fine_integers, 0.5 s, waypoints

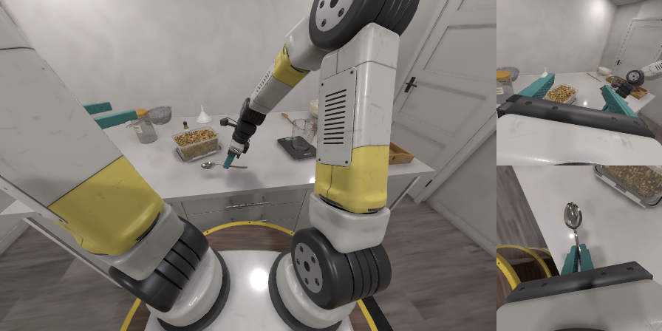R 513 100 76, 6 42 -91, 100 -8 3, 8. L 413 378 346, 88 -46 -9, -47 -88 -3, 110. Camera -51 2 515, 79 1 -62, 1 -100 0
51294,10016,7626,-20736,-19217,-4918,807,41266,37803,34600,20489,-5357,18896,11000

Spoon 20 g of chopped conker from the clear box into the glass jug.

66831,11091,19428,-22814,-23570,-1781,43,41266,37826,34592,20481,-5370,18904,11000
